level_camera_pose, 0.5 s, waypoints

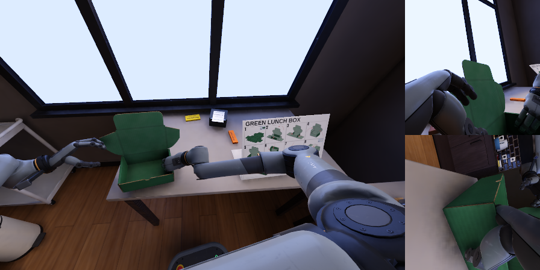R -164 621 381, -32 79 51, -91 -12 -39, 4, tips 15 38 122, 25 59 124, 6 58 123, -13 57 120. L -421 452 323, 75 63 23, -28 61 -74, 52, tips 17 -12 124, 27 -81 125, 6 -81 124, -16 -81 121. Base. Head -14 46. Camera 1427, 0 72 70, 100 0 0
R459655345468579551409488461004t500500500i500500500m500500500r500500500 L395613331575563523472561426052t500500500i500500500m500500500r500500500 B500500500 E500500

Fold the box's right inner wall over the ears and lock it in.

R459656346467579552409488461000t503522490i499487495m500495498r500498499 L392607332585534540513560421052
